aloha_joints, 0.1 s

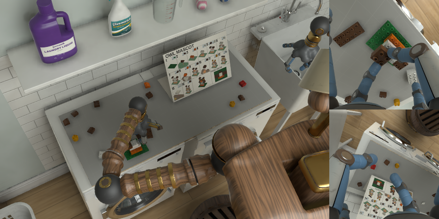R joints 70 101 -78 124 106 -94 -34, 530 -318 384, 0 0 -100, 0 100 0, 44, tips 0 -32 179, 146 0 158, 0 32 179, -146 0 158. L joints 92 78 -102 122 73 -86 46, 478 494 113, 1 0 -100, -97 -24 -1, 25, tips 0 22 178, 123 0 174, 0 -22 177, -116 0 177. Torso joints 408. Base. Camera -385 661 1674, 53 -18 -83, -25 -97 5
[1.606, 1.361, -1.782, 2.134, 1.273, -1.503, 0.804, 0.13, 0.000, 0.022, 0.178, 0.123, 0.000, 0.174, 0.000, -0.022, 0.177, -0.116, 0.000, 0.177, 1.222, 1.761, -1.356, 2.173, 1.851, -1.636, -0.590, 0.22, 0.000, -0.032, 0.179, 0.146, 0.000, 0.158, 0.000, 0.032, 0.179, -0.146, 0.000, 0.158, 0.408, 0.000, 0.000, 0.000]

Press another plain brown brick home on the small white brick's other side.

[1.607, 1.367, -1.785, 2.131, 1.285, -1.503, 0.798, 0.05, 0.000, 0.000, 0.164, 0.121, 0.000, 0.175, 0.000, 0.008, 0.158, -0.115, 0.000, 0.177, 1.221, 1.762, -1.354, 2.172, 1.852, -1.637, -0.590, 0.22, 0.000, -0.032, 0.179, 0.146, 0.000, 0.157, 0.000, 0.031, 0.178, -0.146, 0.000, 0.157, 0.407, 0.000, 0.000, 0.000]
